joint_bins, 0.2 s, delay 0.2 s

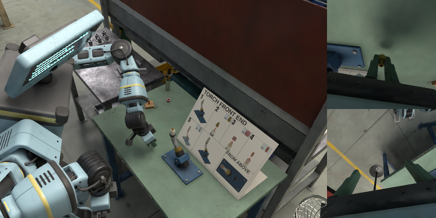R joints 55 118 -19 135 118 -84 31, 278 -414 285, 0 0 -100, 0 100 0, 110. L joints 123 2 -124 99 -107 65 -58, 480 8 47, 36 11 -93, -31 95 -1, 15. Torso joints 436. Base. Camera 380 -843 1090, 13 71 -69, 99 -17 0

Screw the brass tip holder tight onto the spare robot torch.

128 128 127 128 128 128 128 255 129 123 137 120 151 151 173 0 128 128 128 128
